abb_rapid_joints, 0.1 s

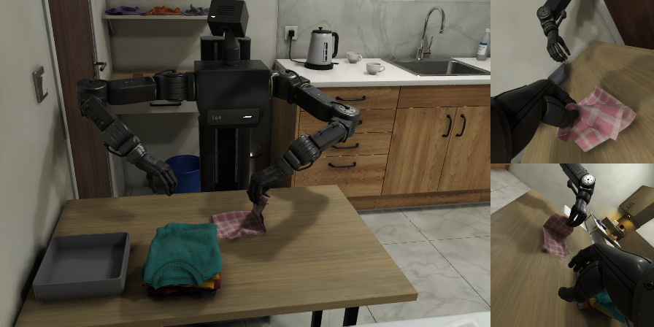R joints 100 67 -106 94 130 -52 -57, 525 -266 887, 6 13 -99, 37 92 14, 39, tips 12 14 104, 18 65 105, 3 65 105, -11 66 102, -24 68 92. L joints 78 31 -83 81 114 -50 -48, 556 4 853, 2 -23 -97, -9 97 -23, 0, tips 13 -39 102, 17 -47 106, 2 -45 104, -11 -40 102, -23 -41 92. Torso joints 610. Base. Camera 1656 -239 1489, -89 17 -42, 17 98 2
T_ROB_R: MoveAbsJ [99.8,66.9,-106.4,93.7,129.8,-51.7,-57.0], vmax, fine, tool0;
T_ROB_R: g_MoveTo 39.1;
T_ROB_R: Set_thumb [12.3,13.6,104.1];
T_ROB_R: Set_index [17.7,65.1,105.2];
T_ROB_R: Set_middle [3.1,65.5,105.2];
T_ROB_R: Set_ring [-10.7,65.9,102.4];
T_ROB_R: Set_little [-23.6,67.8,91.7];
T_ROB_L: MoveAbsJ [77.8,30.9,-82.8,81.0,114.3,-50.3,-48.2], vmax, fine, tool0;
T_ROB_L: g_MoveTo 0.0;
T_ROB_L: Set_thumb [12.8,-38.8,101.9];
T_ROB_L: Set_index [17.4,-47.2,106.2];
T_ROB_L: Set_middle [2.3,-44.6,104.0];
T_ROB_L: Set_ring [-10.6,-39.8,101.9];
T_ROB_L: Set_little [-23.2,-41.4,92.0];
Set_torso [609.9];
Set_base [0.0,0.0,0.0];

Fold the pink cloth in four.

T_ROB_R: g_MoveTo 39.0;
T_ROB_R: Set_thumb [12.6,14.2,104.1];
T_ROB_R: Set_index [17.6,65.0,105.2];
T_ROB_R: Set_middle [3.2,65.2,105.1];
T_ROB_R: Set_ring [-10.7,65.4,102.4];
T_ROB_R: Set_little [-23.6,67.4,91.7];
T_ROB_L: MoveAbsJ [77.5,29.8,-82.9,81.0,113.5,-48.8,-47.0], vmax, fine, tool0;
T_ROB_L: Set_thumb [16.8,-61.7,88.6];
T_ROB_L: Set_index [16.5,-26.8,96.8];
T_ROB_L: Set_middle [3.5,-38.0,100.8];
T_ROB_L: Set_ring [-10.6,-39.7,101.9];
T_ROB_L: Set_little [-23.2,-41.3,92.0];
